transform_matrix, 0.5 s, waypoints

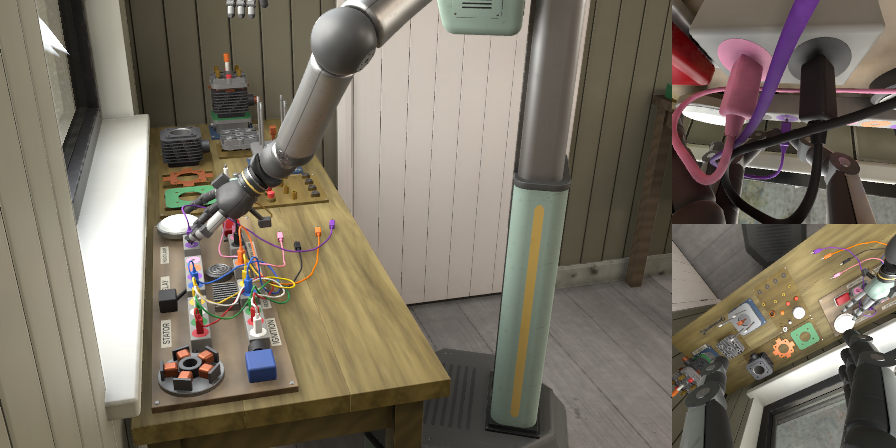R 545 39 454, 0 0 -100, 0 100 0, 126, tips 0 -75 145, 23 74 147, 0 74 147, -23 74 147. L 559 406 64, 72 23 -65, -33 94 -3, 6, tips 0 14 144, 23 -104 128, 0 -10 146, -23 -79 145. Base. Camera -32 1587 686, 22 -88 -43, -97 -24 -1
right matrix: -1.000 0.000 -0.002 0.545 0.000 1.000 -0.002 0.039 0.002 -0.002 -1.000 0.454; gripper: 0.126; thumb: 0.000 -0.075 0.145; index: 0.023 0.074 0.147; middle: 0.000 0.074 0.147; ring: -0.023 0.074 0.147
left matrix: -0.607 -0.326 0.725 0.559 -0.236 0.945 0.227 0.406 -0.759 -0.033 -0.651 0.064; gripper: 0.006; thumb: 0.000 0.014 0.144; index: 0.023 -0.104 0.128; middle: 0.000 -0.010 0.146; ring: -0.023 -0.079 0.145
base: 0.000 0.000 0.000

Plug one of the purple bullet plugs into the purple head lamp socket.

right matrix: -1.000 0.001 -0.002 0.546 0.001 1.000 -0.001 0.039 0.002 -0.001 -1.000 0.454
left matrix: -0.613 -0.323 0.721 0.559 -0.233 0.946 0.226 0.408 -0.755 -0.029 -0.655 0.045; gripper: 0.000; thumb: 0.000 0.002 0.140; index: 0.023 -0.103 0.128; middle: 0.000 0.008 0.138
